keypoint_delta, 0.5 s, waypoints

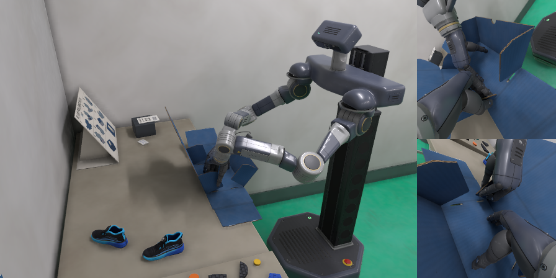R 34 821 1267, -1 100 0, -63 -1 -77, 96, tips 15 -12 123, 21 106 124, 4 107 125, -13 107 121, -28 104 102. L 23 788 1145, -16 97 -18, 7 -18 -98, 0, tips 14 -36 124, 22 -51 126, 4 -48 122, -12 -47 122, -27 -49 109. Base. Camera 816, -1 46 89, 100 2 0

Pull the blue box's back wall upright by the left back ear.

R496524495512489515520511521t500500500i500500500m500495503r500500500l500500500 L513522504486495492486497492t504479492i498512495m500500502r501502498l499500500 B500500500
